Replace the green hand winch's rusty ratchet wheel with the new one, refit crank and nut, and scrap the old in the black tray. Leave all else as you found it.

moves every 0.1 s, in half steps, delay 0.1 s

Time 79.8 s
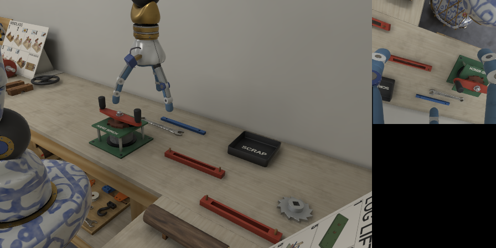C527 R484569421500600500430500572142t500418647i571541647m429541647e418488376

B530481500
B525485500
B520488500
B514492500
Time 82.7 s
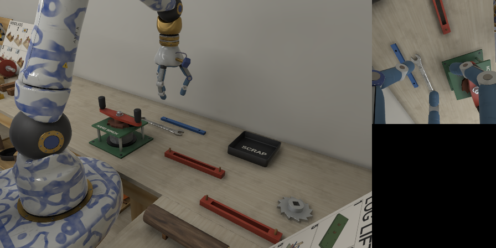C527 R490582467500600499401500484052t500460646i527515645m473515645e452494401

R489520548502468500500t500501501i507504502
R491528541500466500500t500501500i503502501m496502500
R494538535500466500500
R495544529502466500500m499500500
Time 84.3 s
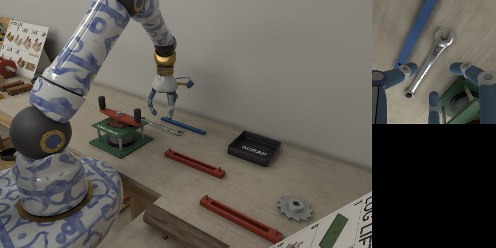C527 R486612489500600500445500417059t500462646i532519647m467519647e466510420

hold
R496508502t500505500i496497500m505497500
R493520509t500510500
R488536516t500507500i496498500
R484546518498498500500t500505500i496498500m505497500
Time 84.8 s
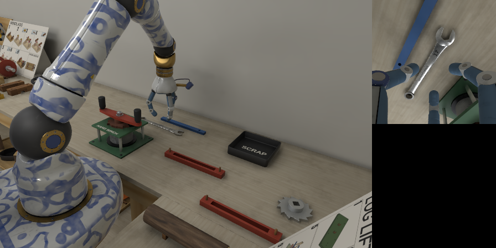C527 R485615490500600500445500417049t500469646i529516647m471516647e466512423

R485550514t500503500i496498500m504498500
R491544509500500498500t500500501i498499500m501500500
R496530502t500504499i495497498m505497498
R498518500t500501500i498499500m501499500
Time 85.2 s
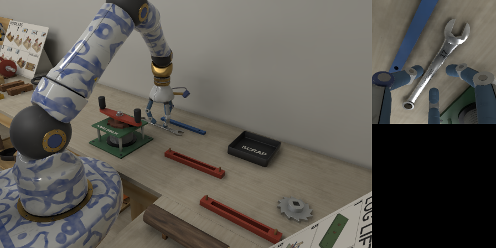C527 R482624492500600499445499416042t500472647i526515646m475515647e467516427

R502508500t500503499i497498499m504498499
Rt500499500i500500501m499500501
R500500500
hold
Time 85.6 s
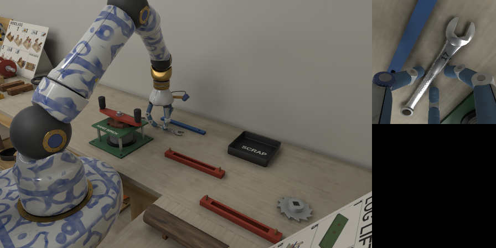C527 R482626492500600499445500416038t500473646i524514646m476513647e467517428

hold
R500502500
R500504500
R500506500
R500506500
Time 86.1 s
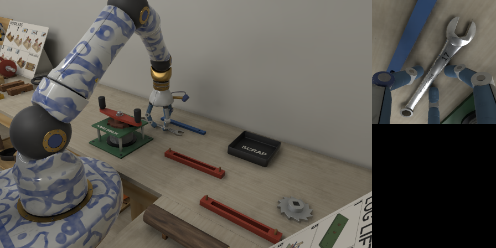C527 R482627492500600499445500416039t500473646i524514647m476513647e467517428

R500508500
R500500500
Rm500501500
hold
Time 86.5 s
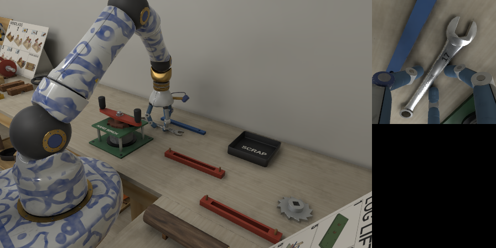C527 R482627493500600499445500416039t500473646i524514647m476513647e468517428

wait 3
Rt500501500i498499500m501499500
Rt500504500i496498500m504498500
hold
Rt500504500i496498500m504498500
Rt500504500i496497500m504498500
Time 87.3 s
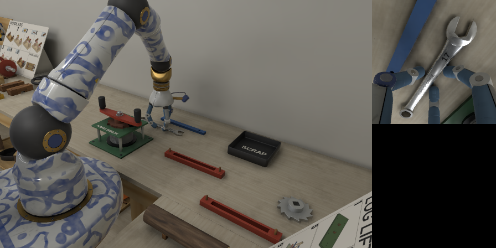C527 R482627492501600499445500416032t500476646i521512647m479512646e468517428

Rt500504500i496497500m504497500
Rt500504500i496497500m504497500
Rt500504500i495497500m504497500
Rt500499500i495497500m504498500
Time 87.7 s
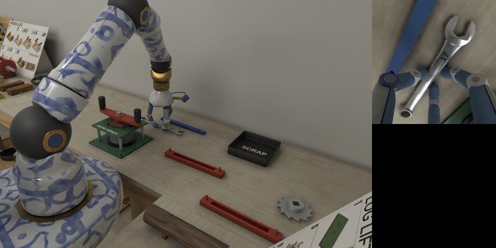C527 R482627492501600499445500416024t500480647i517510647m483510647e467517428

R500500498i495497500m504497500
Ri495496500m505497500
Ri495496499m505497500
Ri494496499m505497500
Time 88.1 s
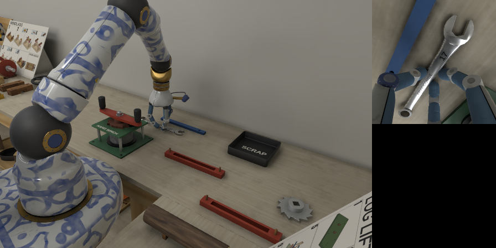C527 R482627492501600499445500416018t500478647i513508648m488507647e467517428

Ri494496499m505497499
Rm505496499
Ri495496499m505496499
Ri497497499m503497499
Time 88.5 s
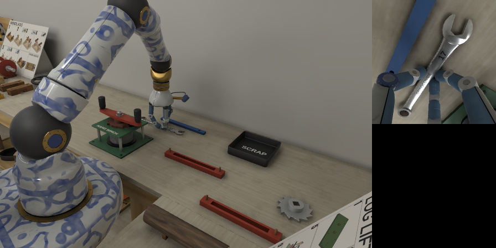C527 R482627492501600499445500416012t500476647i508506647m492505647e467517428

Rt500506498i494496496m505496496
Rt500508497i493495495m507495495
Ri493495495
R500500500
R500500500t500506498
Rt500506498i492495495m508495495
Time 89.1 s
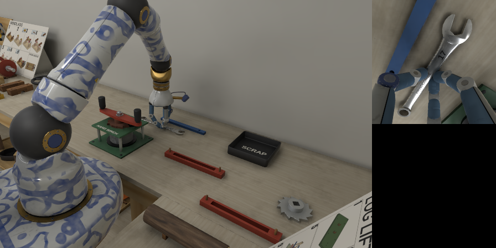C527 R482627492501600499445500416007t500480646i506504646m494504646e467517428

R500498500t500506498i491494495m509495495
Rt500507498i490494494m510494494
R500498500t500506498i489493493m511494493
R500498500t500507497i488493492m512493492
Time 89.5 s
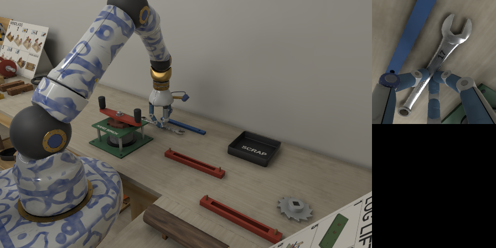C527 R482626492501600500445500416005t500482645i506504646m494504646e467517428

R500496500t500508496i487492491m513493491
R500494500
R500490500m513493492
R500488500
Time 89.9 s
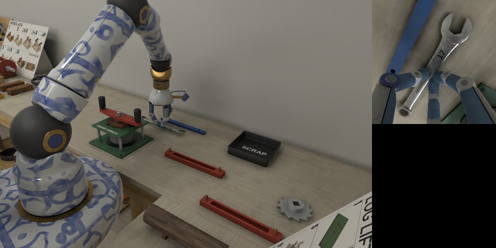C527 R482625492501600499445500416005t500482645i505503646m494503646e467516427

R502490500
hold
R500498500
hold
R500498500t500510495i485492490m515492490
R500494500t500516492i479488484m521488484
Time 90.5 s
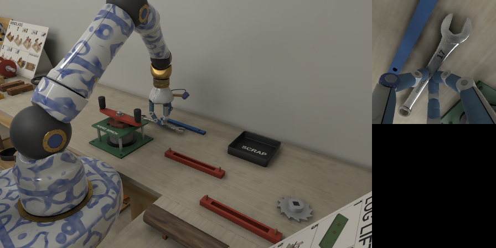C527 R482624492500600499445500416004t500482645i505503646m494503646e467516427

R500488500t500517492i478487483m522488483
R500480498t500518491i477487482m523488482
R500470498500502500500t500519490i476487481m524488481
R493456493502512500500i476487480m524487480
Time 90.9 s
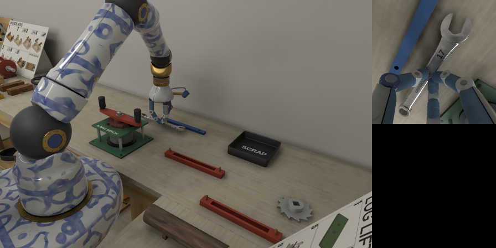C527 R482621492501600499445500417004t500481646i505502645m495502645e466514426

R486444487504524500500t500520489i475486479m525487479
R479432478504540498500
R477424474504552496500
R472420471504556496500m525487480
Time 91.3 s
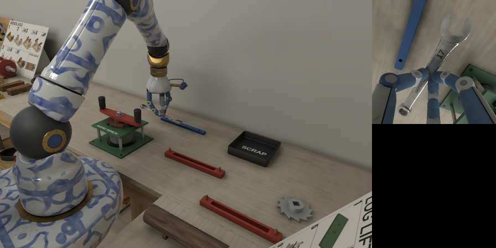C527 R479609489502600502428503430004t500481646i505502645m495502645e459505418

R472420469504558496500
R472422469501558494500
R472424471501558494500
R471438471499558494500
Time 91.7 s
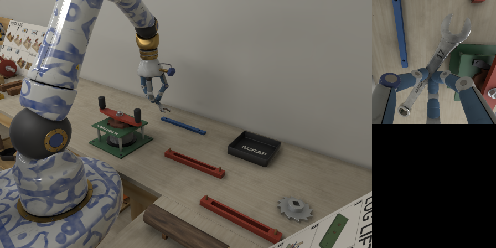C527 R474593483508600503406508466004t500481646i505502645m495502645e448496408

R471456471499558494500
R472478471499558494500
R472492471499558494500
R472498471497558492500
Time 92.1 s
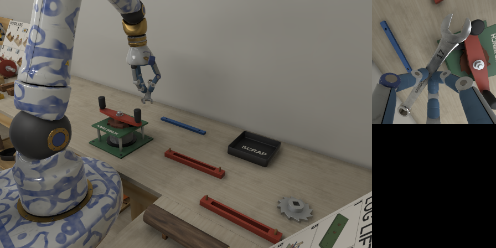C527 R468585477513599499401513507004t500481646i505502645m495502645e442493403

R472500471497558492500
R472500471495558494500
R474500471495558494500
R475500473495556494500
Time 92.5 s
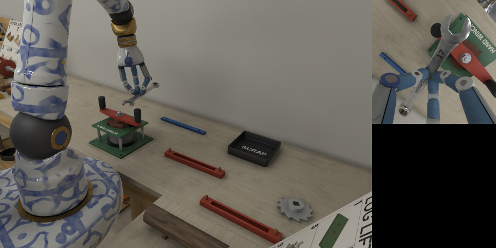C527 R462585470516598491414518547004t500481646i505502645m495502645e438492402

R475500475495552494500
R482498482496540496500
R489498489498526498500
R495500494498512500500
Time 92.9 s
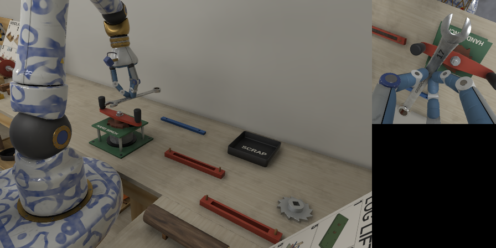C527 R458585466515597483434522572003t500481646i505502645m495502645e437492402

hold
hold
R500498500500500500500
hold
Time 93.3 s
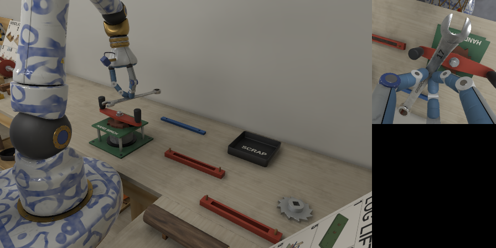C527 R457585465514597482437523574003t500481646i505502645m495502645e437492402

R501502506
R506506515
R512512533
R517518546
R521524556
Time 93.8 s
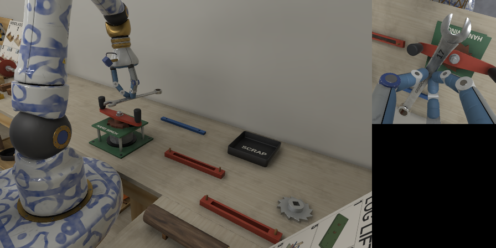C527 R459587470514597482437523574003t500481646i505502645m495502645e440495408

R521526558
R521526558
R520526554
R515526543
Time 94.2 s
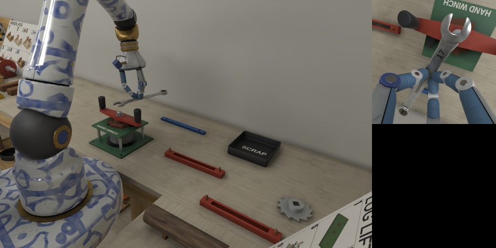C527 R463592482514597482437523574003t500481646i505502645m495502645e444501420

R509524527
R503522512
R500522502
R500518498
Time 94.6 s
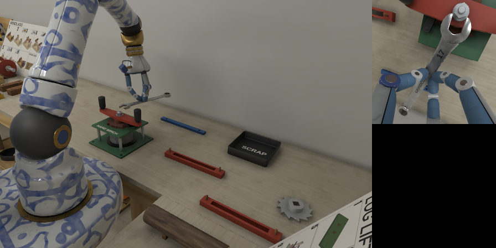C527 R465598487514597482437523574003t500481646i505502645m495502645e445504425

R500510498
R500504498
hold
hold
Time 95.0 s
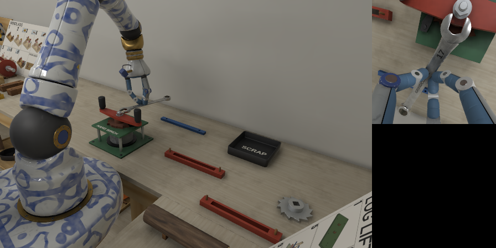C527 R465600487514597482437523574003t500481646i505502645m495502645e445505425

hold
R500498498
R497498494
R495498491
R493498491
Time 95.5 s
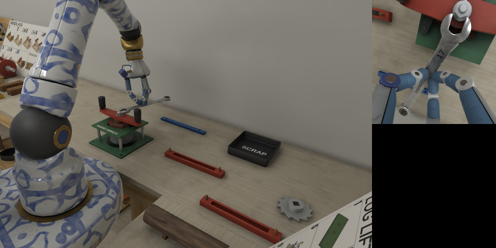C527 R465600486514597482437523574003t500481646i505502645m495502645e445504424

R493498491
R495500491
R495500491
R495498491
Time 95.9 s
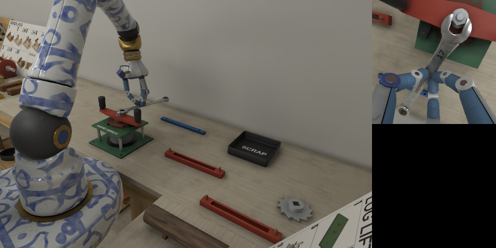C527 R463600484514597482437523574003t500481646i505502645m495501645e444503423

R495498491
R495498491
R495498489
R495498489
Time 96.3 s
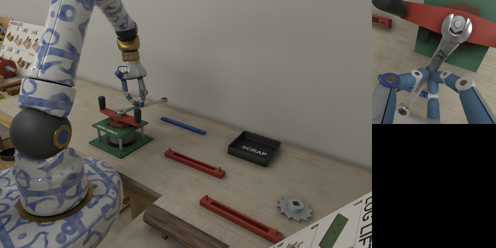C527 R462600482514597482437523574003t500481646i505502645m494501645e443502421

R495500491
R493500489
R498498500
Ri477486480
